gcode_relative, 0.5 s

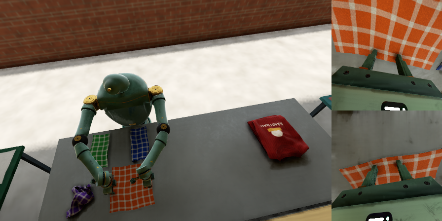R 677 -144 814, 1 -2 -100, -100 0 -1, 53. L 680 97 815, 1 1 -100, -100 1 -1, 53. Base. Camera 1002 205 1955, -62 7 -78, 17 99 -4

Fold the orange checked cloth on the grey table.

T1 G91 G1 X0.6 Y0.2 Z-1.0 A0.1 B0.1 C-0.1 S40.4
T2 G91 G1 X0.4 Y0.1 Z-4.0 A0.0 B0.0 C0.0 S39.1
